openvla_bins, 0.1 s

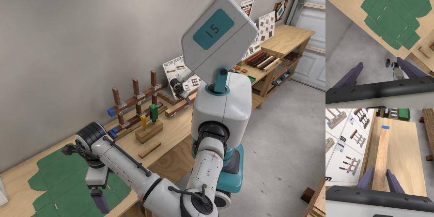R 187 -59 1566, 40 42 82, 67 48 -57, 50. L -180 271 670, 0 77 64, -2 -64 77, 128. Base. Camera 1020, -1 -77 -64

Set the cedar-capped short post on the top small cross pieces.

128 128 128 128 128 128 22 128 128 128 128 128 128 255 128 128 128
